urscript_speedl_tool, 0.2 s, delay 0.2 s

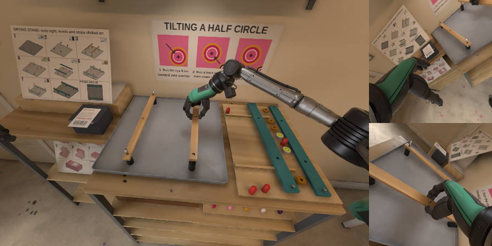R 55 395 467, -2 100 0, -99 -2 11, 19, tips 15 32 123, 23 65 125, 7 65 125, -10 43 56, -22 42 51. L -405 272 177, 1 100 0, -11 0 -99, 96, tips 15 12 123, 21 -106 124, 4 -106 125, -13 -107 122, -28 -104 102. Base. Head -15 38. Camera 490, 2 68 73, 100 -2 0

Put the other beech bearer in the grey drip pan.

speedl(in_tool([-0.003, 0.003, 0.005, 0.00, 0.00, 0.00]), a=5) # right
rq_move(245) # right
set_thumb([0.000, 0.000, 0.000]) # right
set_index([0.000, 0.000, 0.000]) # right
set_middle([0.000, 0.000, 0.000]) # right
set_ring([0.000, 0.000, 0.000]) # right
set_little([0.000, 0.000, 0.000]) # right
speedl(in_tool([0.000, 0.000, 0.000, 0.00, 0.00, 0.00]), a=5) # left
rq_move(0) # left
set_thumb([0.000, 0.000, 0.000]) # left
set_index([0.000, 0.000, 0.000]) # left
set_middle([0.000, 0.000, 0.000]) # left
set_ring([0.000, 0.000, 0.000]) # left
set_little([0.000, 0.000, 0.000]) # left
set_base([0.000, 0.000, 0.00])
set_head([0.00, 0.00])
